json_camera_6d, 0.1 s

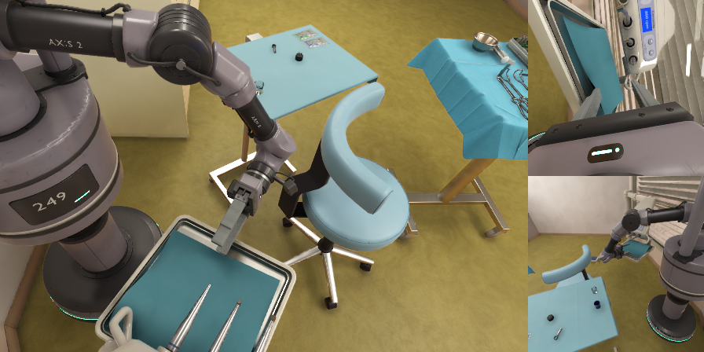R -87 139 639, -44 80 -40, 2 -44 -90, 66. Camera 665, 11 -59 -80
{"arm": {"position": [-0.087, 0.139, 0.639], "rotation": [0.896, 0.406, -0.182, 0.016, -0.437, -0.899], "gripper": 0.066}}

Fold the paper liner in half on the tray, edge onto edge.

{"arm": {"position": [-0.095, 0.136, 0.641], "rotation": [0.896, 0.406, -0.180, 0.017, -0.438, -0.899], "gripper": 0.066}}
